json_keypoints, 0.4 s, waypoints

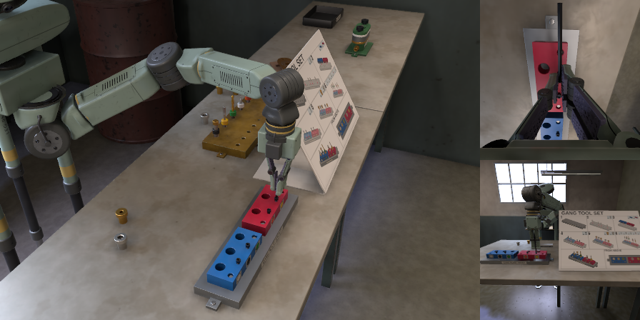R 832 76 96, 0 0 -100, 100 2 0, 4. Base. Camera 1118 -765 767, -34 75 -56, 91 41 -1
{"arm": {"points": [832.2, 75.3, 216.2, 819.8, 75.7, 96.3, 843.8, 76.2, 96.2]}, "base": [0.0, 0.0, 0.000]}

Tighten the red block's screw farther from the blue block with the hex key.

{"arm": {"points": [833.7, 75.8, 214.3, 824.9, 81.8, 94.3, 842.1, 71.5, 94.2]}, "base": [0.3, 0.1, 0.000]}
